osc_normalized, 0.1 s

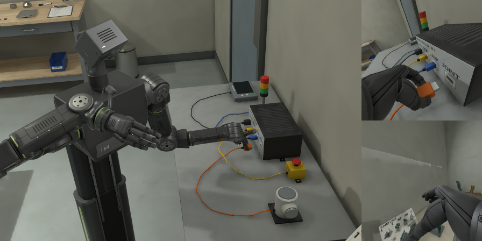R 453 -92 624, 52 66 -54, 85 -34 40, 81, tips 13 -10 103, 18 89 104, 3 90 105, -11 90 102, -24 88 86. L 187 633 59, 24 32 -92, 79 -61 0, 25, tips 12 -20 104, 20 -57 105, 6 -57 105, -8 -36 48, -18 -35 43. Base. Camera 1172 -607 1224, -64 55 -54, 68 73 -6

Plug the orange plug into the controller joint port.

[0.000, 0.000, 0.000, 0.000, 0.000, 0.000, -1.00, 0.000, 0.000, 0.000, 0.000, 0.000, 0.000, 0.000, 0.000, 0.000, 0.000, 0.000, 0.000, 0.000, 0.000, 0.000, 0.014, 0.020, 0.000, -0.003, 0.002, 0.006, 0.75, 0.000, 0.000, 0.000, 0.000, 0.000, 0.000, 0.000, 0.000, 0.000, 0.000, 0.000, 0.000, 0.000, 0.000, 0.000, 0.000, 0.000, 0.000]
